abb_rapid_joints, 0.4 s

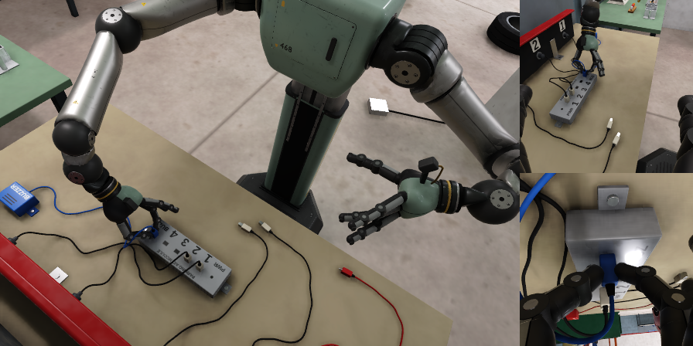R joints 81 28 -98 59 -60 32 -59, 631 -109 58, -9 57 -81, -99 -9 4, 7, tips 0 -11 142, 23 77 146, 0 14 146, -23 78 145. L joints -13 62 41 125 -67 41 150, 417 262 358, 30 -91 -28, -95 -30 -5, 126, tips 0 76 145, 23 -103 129, 0 -74 147, -23 -103 129. Torso joints 794. Base. Camera 826 247 853, -54 -23 -81, -54 83 12
T_ROB_R: MoveAbsJ [80.9,27.9,-98.1,58.9,-59.9,32.0,-58.7], vmax, fine, tool0;
T_ROB_R: g_MoveTo 6.9;
T_ROB_R: Set_thumb [0.0,-10.7,142.2];
T_ROB_R: Set_index [23.0,76.8,145.6];
T_ROB_R: Set_middle [0.0,13.9,145.5];
T_ROB_R: Set_ring [-23.0,77.9,145.5];
T_ROB_L: MoveAbsJ [-12.6,61.8,40.9,125.4,-66.9,40.8,150.3], vmax, fine, tool0;
T_ROB_L: g_MoveTo 126.1;
T_ROB_L: Set_thumb [0.0,75.5,145.0];
T_ROB_L: Set_index [23.0,-102.6,129.2];
T_ROB_L: Set_middle [0.0,-74.1,146.5];
T_ROB_L: Set_ring [-23.0,-102.6,129.2];
Set_torso [793.9];
Set_base [0.0,0.0,0.0];

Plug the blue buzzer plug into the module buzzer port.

T_ROB_R: MoveAbsJ [81.0,28.2,-98.0,59.7,-60.1,31.4,-58.4], vmax, fine, tool0;
T_ROB_R: g_MoveTo 0.0;
T_ROB_R: Set_thumb [0.0,24.5,116.5];
T_ROB_R: Set_index [23.0,77.2,145.5];
T_ROB_R: Set_middle [0.0,-39.0,97.8];
T_ROB_R: Set_ring [-23.0,77.8,145.6];
T_ROB_L: MoveAbsJ [-12.4,61.9,40.9,125.4,-66.8,40.9,150.5], vmax, fine, tool0;
T_ROB_L: Set_thumb [0.0,75.8,144.9];
T_ROB_L: Set_index [23.0,-103.1,129.1];
T_ROB_L: Set_ring [-23.0,-103.1,129.1];
Set_base [0.2,0.1,0.0];
